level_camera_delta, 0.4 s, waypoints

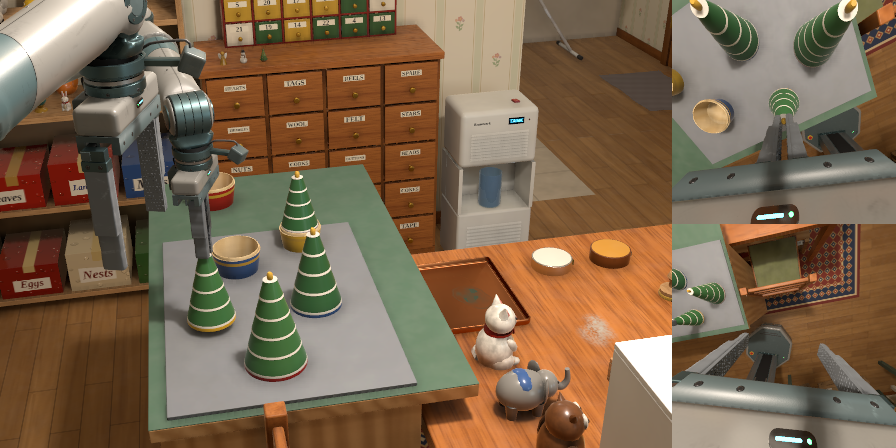R -240 468 885, 0 100 0, -14 0 -99, 128. L -259 775 1380, 0 100 0, -14 0 -99, 9. Base. Camera 947, -1 47 88, 100 3 0

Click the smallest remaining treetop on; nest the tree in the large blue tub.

R499500500 L554393606500500500491 B500500500
